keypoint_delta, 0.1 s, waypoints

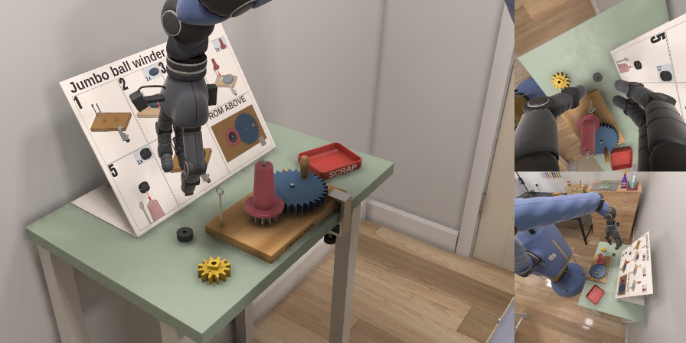R -132 507 855, -12 99 5, -38 -10 92, 46, tips 0 -35 177, 15 33 178, -15 34 178. Base. Camera 651, -1 51 86, 100 1 0

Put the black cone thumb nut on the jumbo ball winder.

R484572507543496492510508484t500499500i500500500m500500500
